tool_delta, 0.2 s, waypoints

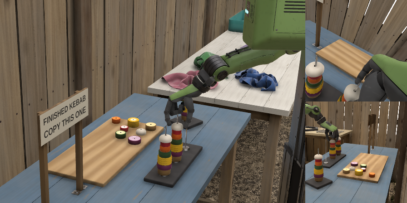R 105 650 1551, -6 98 -20, -96 0 29, 25, tips 15 19 124, 15 75 125, 7 44 63, -10 43 56. Base. Camera 802, 1 35 94, 100 -3 0

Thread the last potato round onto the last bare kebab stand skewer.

R501500496500500500503t500496500i500503500m500498507r500499505 B500500500
